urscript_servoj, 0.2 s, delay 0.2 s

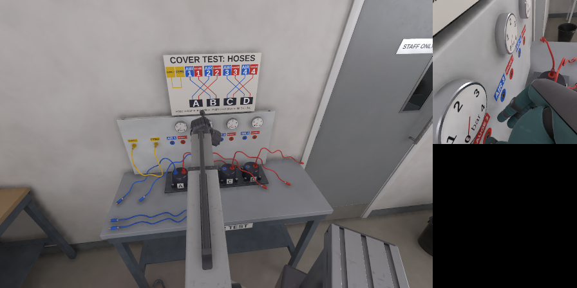R joints 59 97 160 159 62 -70, 412 -698 1106, 60 -39 -70, -76 -56 -33, 26, tips 22 27 123, 21 68 123, 4 67 118, -12 62 112, -22 47 95. Torso joints 699. Base. Head -64 35. Camera -9 90 1696, 35 -74 -58, -90 -43 0
servoj([1.0332, 1.6885, 0.160, 2.7720, 1.0781, -1.2268])
rq_move(185)
set_thumb([0.022, 0.027, 0.123])
set_index([0.021, 0.068, 0.123])
set_middle([0.004, 0.067, 0.118])
set_ring([-0.012, 0.062, 0.112])
set_little([-0.022, 0.047, 0.095])
set_torso([0.699])
set_base([0.000, 0.000, 0.0000])
set_head([-1.1230, 0.6149])

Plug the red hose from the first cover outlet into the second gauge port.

servoj([1.0281, 1.6834, 0.155, 2.7533, 1.0654, -1.1937])
rq_move(175)
set_index([0.021, 0.068, 0.124])
set_middle([0.004, 0.074, 0.123])
set_ring([-0.012, 0.072, 0.119])
set_little([-0.023, 0.054, 0.102])
